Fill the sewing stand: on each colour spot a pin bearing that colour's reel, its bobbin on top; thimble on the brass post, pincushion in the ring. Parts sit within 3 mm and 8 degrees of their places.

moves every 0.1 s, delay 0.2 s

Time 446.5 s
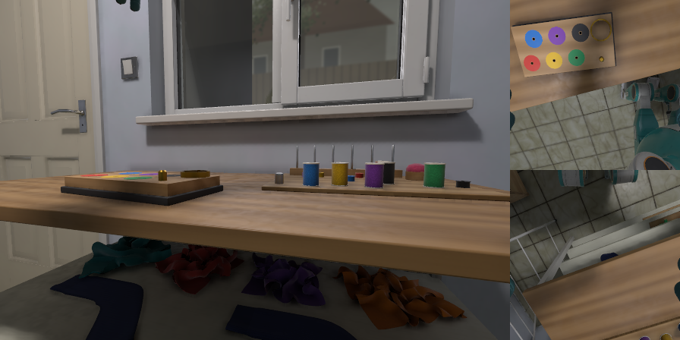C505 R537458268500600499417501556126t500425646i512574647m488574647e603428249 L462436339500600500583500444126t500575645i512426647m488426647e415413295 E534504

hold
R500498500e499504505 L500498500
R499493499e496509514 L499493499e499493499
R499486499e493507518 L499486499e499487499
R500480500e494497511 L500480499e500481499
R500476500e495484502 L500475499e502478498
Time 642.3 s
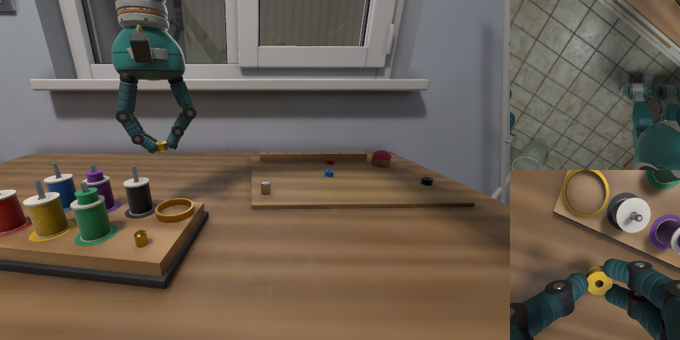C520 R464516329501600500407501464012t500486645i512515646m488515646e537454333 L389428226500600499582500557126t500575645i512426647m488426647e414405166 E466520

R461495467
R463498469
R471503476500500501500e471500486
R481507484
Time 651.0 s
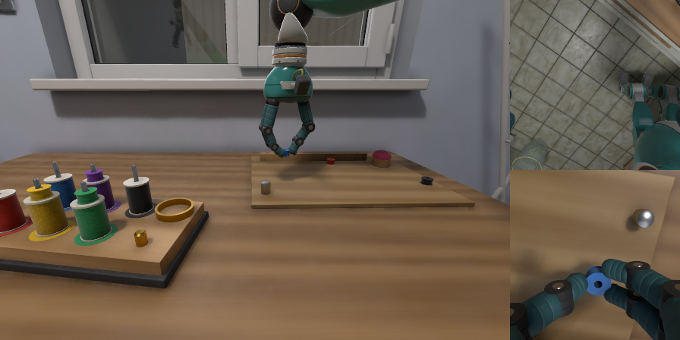C520 R505526355501600500402501480011t500486645i512513646m488514647e575455329 L378429229500600499583500555126t500575645i512426647m488426647e402406168 E466520

R451491482500501501500
R451491482
R451491482
R450491482e454499503
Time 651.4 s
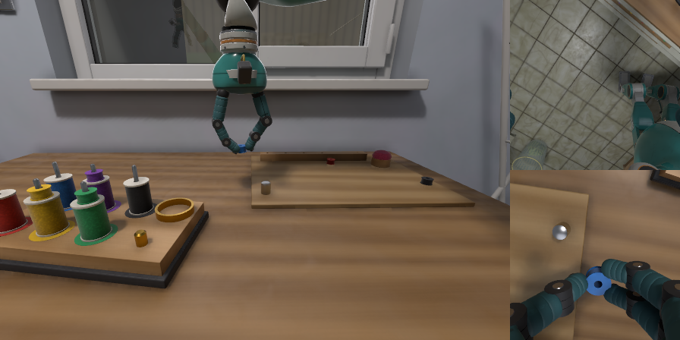C520 R493521347500600500402500479011t500486645i512513646m488514647e567455335 L389428226500600499582500557126t500575645i512426647m488426647e414405166 E466520

R450492482e453497500
R450492482e453498497
R451492482e453499494
R451491482
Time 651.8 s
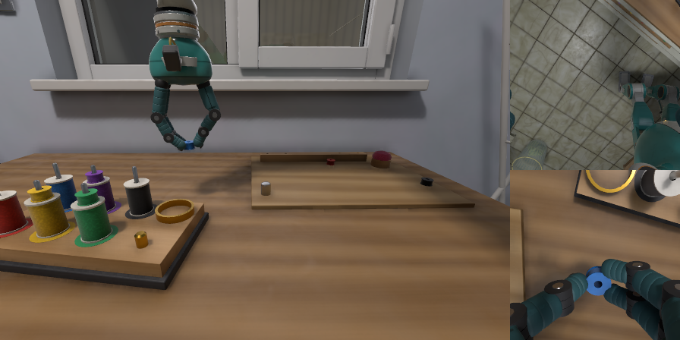C520 R471518339501600500402501479011t500486645i512513646m488514647e546455335 L389429226500600499582500557126t500575645i512426647m488426647e414405166 E466520

R451492482
R451493482
R451495483
R454498483
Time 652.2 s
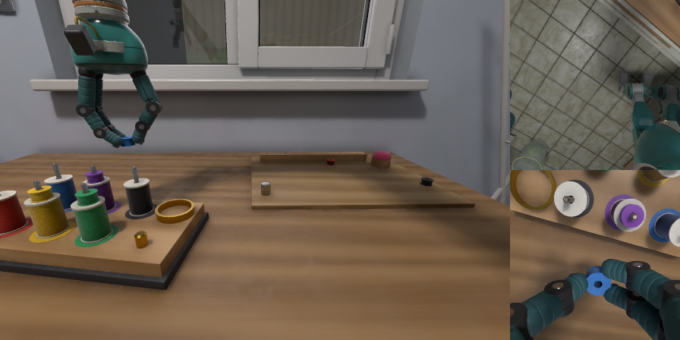C520 R450514330501600500402501479011t500486645i512513646m488514647e525455329 L389429226500600499582500557126t500575645i512426647m488426647e414405166 E466520

R464504487e465502480
R475507491e476502485
R488506496500500501500
hold
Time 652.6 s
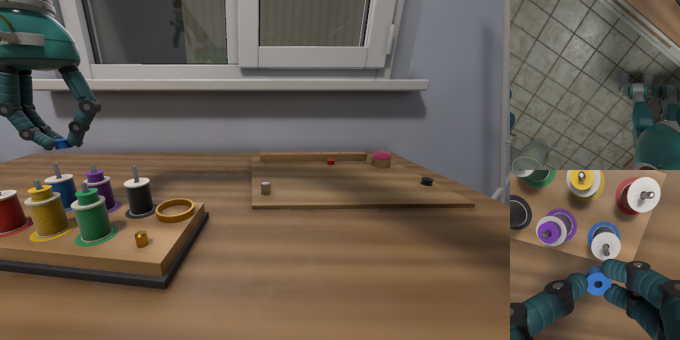C520 R434515324501600501402501479011t500486645i512513646m488514647e509456321 L389429226500600499582500557126t500575645i512426647m488426647e414405166 E466520

hold
hold
R503504495
R505508490
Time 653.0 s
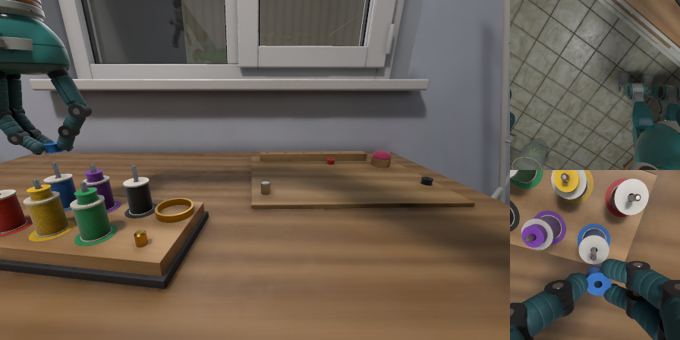C520 R433515324500600500402500479011t500486645i512513646m488514647e508457320 L389428226500600499582500557126t500575645i512426647m488426647e414405166 E466520

R504509492
R502508497
hold
R500502500
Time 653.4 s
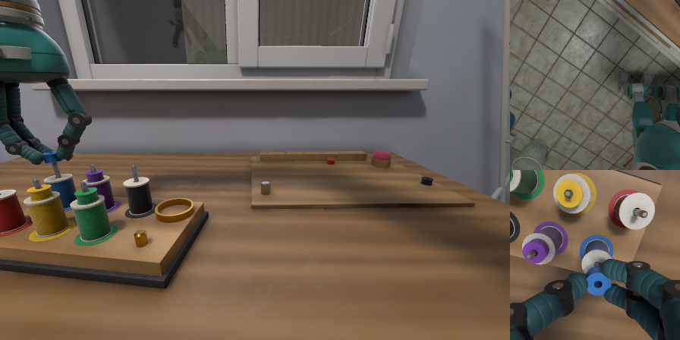C520 R435519321500600500402500479011t500486645i512513646m488514647e510458322 L389428226500600499582500557126t500575645i512426647m488426647e414405166 E466520

hold
R500500500
R500500500
R500505500
R500510499501499501500
R500511499
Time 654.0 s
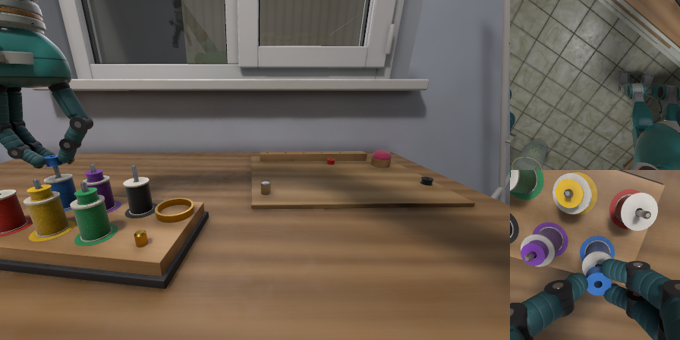C520 R435519321500600500402500479011t500486645i512513646m488514647e510459322 L389428226500600499582500557126t500575645i512426647m488426647e414405166 E466520

R500509500501500500500t500507497i500495498m500492497
R500506500t500502499i500498499m500497499
R500503500t500499500i500501500m500501500
Rt500498500i500502500m500502500
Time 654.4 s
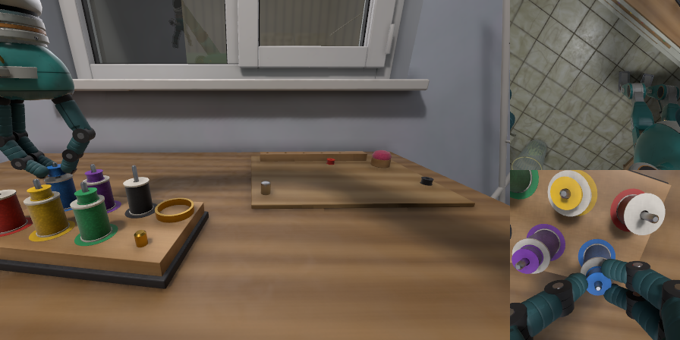C520 R435524321499600502402500479011t500485645i512513646m488514647e510461322 L389428226500600499582500557126t500575645i512426647m488426647e414405166 E466520

Rt500497500i500504500m500504500
Rt500496500i500504500m500505500
Rt500495500i500505500m500506500
Rt500497500m500504500
